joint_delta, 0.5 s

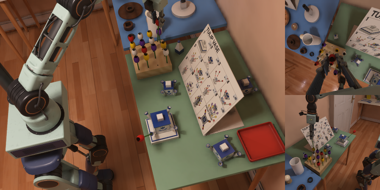R joints -30 47 6 66 3 59 -5, 561 392 247, 5 18 -98, 61 -78 -11, 27. Torso joints 411. Base. Camera 407 -663 1212, 0 57 -82, 97 -19 -13

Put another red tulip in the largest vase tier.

R642450513572566544440495
